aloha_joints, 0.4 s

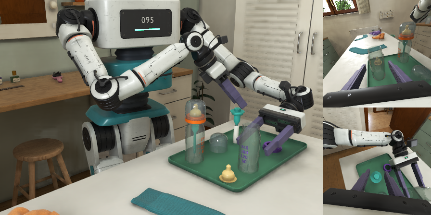R joints 52 0 -62 102 -136 81 12, 414 194 954, 24 59 -77, 93 -37 0, 54. L joints 41 26 -30 57 -74 75 -86, 577 103 877, 12 -92 -37, -99 -13 0, 84. Torso joints 374. Base. Camera 1174 -562 1248, -82 49 -29, 52 86 -1
[0.717, 0.460, -0.524, 1.000, -1.293, 1.316, -1.494, 0.66, 0.904, -0.008, -1.074, 1.774, -2.378, 1.412, 0.212, 0.42, 0.374, 0.000, 0.000, 0.000]

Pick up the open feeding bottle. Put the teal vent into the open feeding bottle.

[0.723, 0.387, -0.558, 0.966, -1.324, 1.255, -1.503, 0.66, 0.879, 0.004, -1.095, 1.768, -2.397, 1.379, 0.205, 0.42, 0.374, 0.000, 0.000, 0.000]
